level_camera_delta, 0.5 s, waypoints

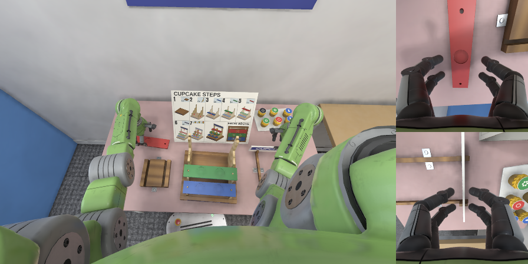R 399 769 357, 0 100 1, 3 -1 100, 26, tips 18 -21 146, 18 21 147, -18 21 147, -18 -21 147. L -285 823 422, 0 100 0, -15 0 -99, 71, tips 18 44 146, 18 -43 146, -18 -44 146, -18 44 146. Base. Camera 896, 0 88 48, 100 0 0

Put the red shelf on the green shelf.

R502502502500500500501i500500500m500500500r500500500 L502501503500500500500t500500500m500500500r500500500 B501499500
